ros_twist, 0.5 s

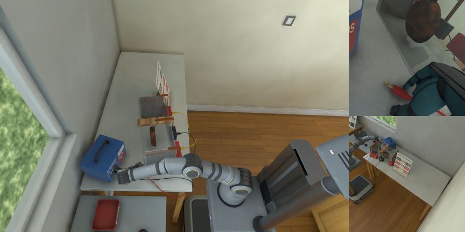R 577 -124 833, 20 -16 -97, -68 -73 -2, 20, tips 13 16 105, 13 62 106, 5 36 62. Base. Camera 435 379 1906, -6 -65 -76, -100 1 7

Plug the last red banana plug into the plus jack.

twist: {linear: {x: -0.002, y: 0.000, z: -0.003}, angular: {x: 0.00, y: 0.00, z: 0.00}}
gripper: {position: 0.012}
thumb: {thumb_x: -0.001, thumb_y: 0.015, thumb_z: 0.001}
index: {index_x: -0.001, index_y: -0.010, index_z: -0.001}
middle: {middle_x: 0.000, middle_y: 0.000, middle_z: 0.000}
cmd_vel: {linear: {x: 0.000, y: 0.000}, angular: {z: 0.000}}
